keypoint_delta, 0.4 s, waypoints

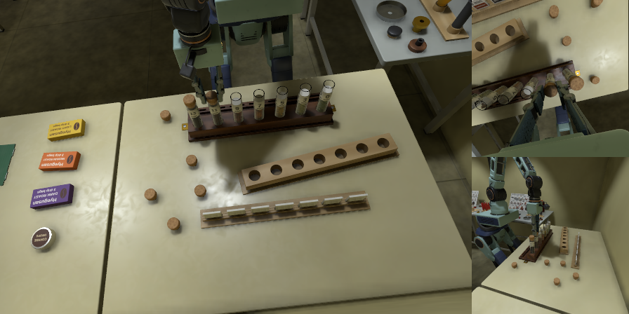R -107 552 454, 0 100 0, -100 0 -9, 30. Base. Camera 728, -7 90 44, 100 8 0

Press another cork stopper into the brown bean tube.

R500487500469501499529501505 B500500500
